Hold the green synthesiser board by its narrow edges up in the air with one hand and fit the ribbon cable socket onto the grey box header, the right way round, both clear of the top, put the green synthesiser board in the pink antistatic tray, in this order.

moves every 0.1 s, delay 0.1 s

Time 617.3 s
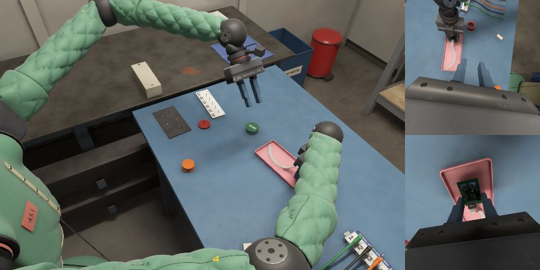C548 R582719403493599510420500440039e525631290 L538660426533575443414500449027e407626516

R499498499
hold
R499500499
R500505498
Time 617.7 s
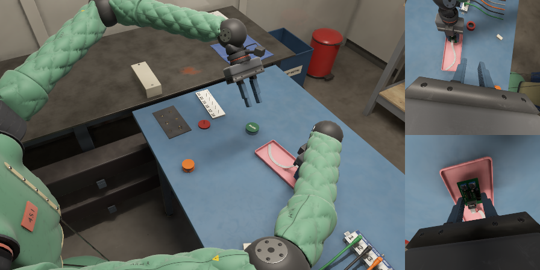C548 R582719403493599510420500440039e525631290 L538660426533575443414500449027e407626516

R500509497
R500510497500501500500
R500508498
R499505499
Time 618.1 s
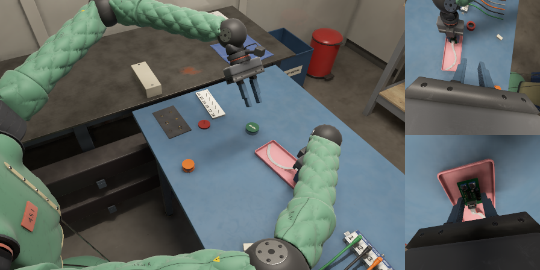C548 R582723403493599510419500441039e525633290 L538660426533575443414500449027e407626516

R499502499
hold
hold
hold
R499498498500500500511
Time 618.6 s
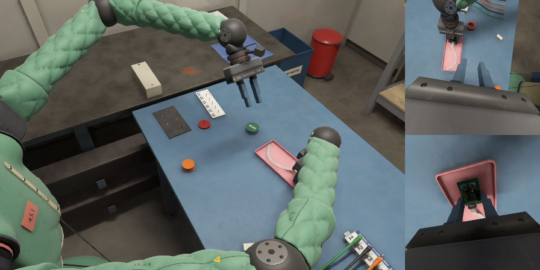C548 R582724403493599510419500441039e525634290 L537660426533575443414500449027e407626516

hold
hold
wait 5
R500494499
R500486499
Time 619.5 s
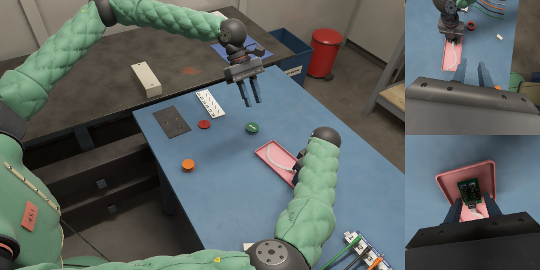C548 R582724402492599509419499441050e525634290 L537660426533575443414500449027e407626516

R499474499
R499461499 L499498499
R499453499
R499452499
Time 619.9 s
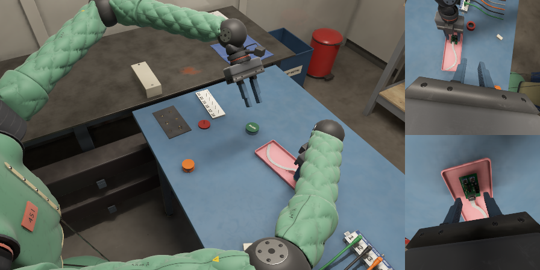C548 R583714403493599509419500441050e524629289 L538660426533575443414500449027e407626516

R499460499
R500472499
R500484499
R500492499
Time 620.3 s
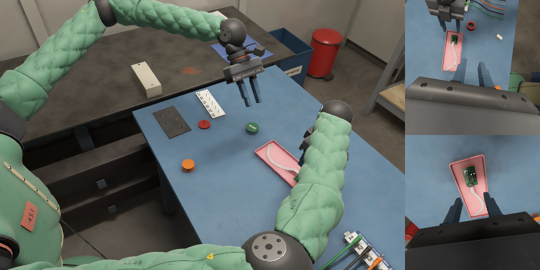C548 R582698403493599509419500441050e523622288 L537660426533575443414500449027e407626516

hold
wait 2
R499498498
R499499498
R499499498
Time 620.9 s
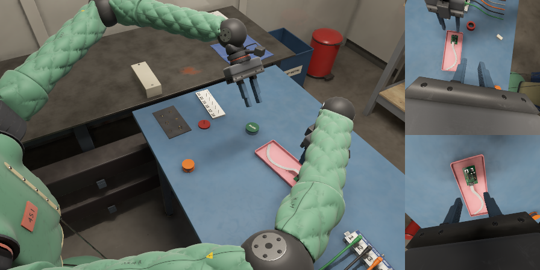C548 R582696403492599509419500441050e523621288 L538660426533575443414500449027e407626516

hold
hold
hold
hold
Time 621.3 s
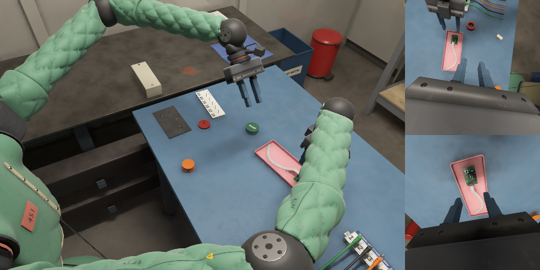C548 R582697403492599509419499441050e523621288 L538660426533575443414500449027e407626516

hold
hold
hold
hold
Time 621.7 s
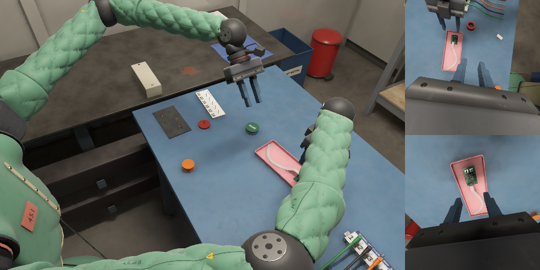C548 R582697403492599509419499441050e523621288 L538660426533575443414500449027e407626516

done
